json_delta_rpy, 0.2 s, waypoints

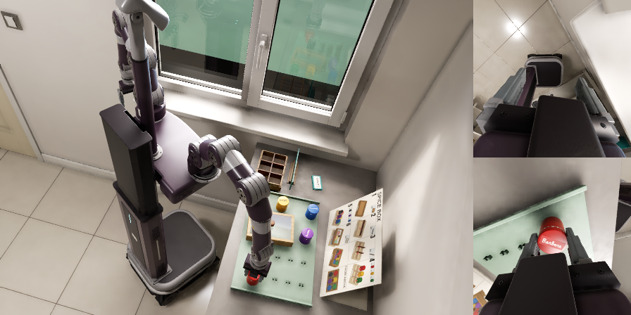R 26 -566 58, 0 1 -100, -47 88 0, 50. L 102 431 197, 0 0 -100, 98 -20 0, 94. Base. Camera -528 -895 1544, 46 43 -77, 76 -65 9

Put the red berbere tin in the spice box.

{"right": {"position": {"x": 0.6, "y": -0.4, "z": 14.7}, "rotation": {"roll": -0.1, "pitch": 0.0, "yaw": 0.0}, "grip": 0.43}, "left": {"position": {"x": 0.0, "y": 0.1, "z": 0.0}}, "base": {"forward": -0.1, "left": 0.0, "turn_left": 0.0}}
